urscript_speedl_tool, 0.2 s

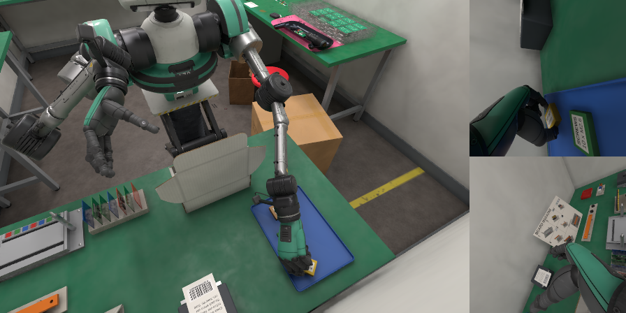R -210 327 292, 70 37 -61, -71 26 -66, 96, tips 15 -12 123, 21 106 124, 4 106 125, -13 107 122, -28 104 102. L 167 672 176, 59 75 -30, 44 1 90, 23, tips 15 -20 124, 15 -72 125, 6 -43 74, -10 -40 65, -22 -39 59. Base. Camera 692, -2 77 63, 100 3 0

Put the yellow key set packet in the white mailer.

speedl(in_tool([0.000, 0.000, 0.000, 0.00, 0.00, 0.00]), a=5) # right
rq_move(0) # right
set_thumb([0.000, 0.000, 0.000]) # right
set_index([0.000, 0.000, 0.000]) # right
set_middle([0.000, 0.000, 0.000]) # right
set_ring([0.000, 0.000, 0.000]) # right
set_little([0.000, 0.000, 0.000]) # right
speedl(in_tool([-0.002, -0.001, -0.002, 0.00, 0.00, 0.00]), a=5) # left
rq_move(239) # left
set_thumb([0.002, -0.035, -0.012]) # left
set_index([0.008, 0.028, -0.008]) # left
set_middle([0.000, 0.000, -0.008]) # left
set_ring([0.000, 0.000, -0.008]) # left
set_little([0.002, -0.002, -0.006]) # left
set_base([0.000, 0.000, 0.00])
